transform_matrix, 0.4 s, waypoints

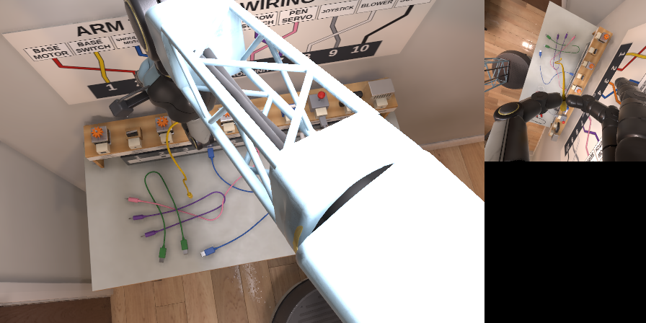R 652 356 529, 3 9 -100, 97 25 5, 5, tips 0 -17 159, 30 98 175, 0 11 159, -30 98 176. Base. Camera 362 338 1157, 28 -8 -96, -27 -96 0
matrix: -0.250 0.968 0.030 0.652 0.965 0.247 0.089 0.356 0.078 0.051 -0.996 0.529; gripper: 0.005; thumb: 0.000 -0.017 0.159; index: 0.030 0.098 0.175; middle: 0.000 0.011 0.159; ring: -0.030 0.098 0.176
base: 0.000 0.000 0.000

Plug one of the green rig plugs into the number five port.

matrix: -0.250 0.968 0.030 0.652 0.965 0.247 0.089 0.356 0.079 0.051 -0.996 0.529; gripper: 0.000; thumb: 0.000 -0.003 0.150; index: 0.030 0.098 0.176; middle: 0.000 -0.009 0.146; ring: -0.030 0.098 0.175
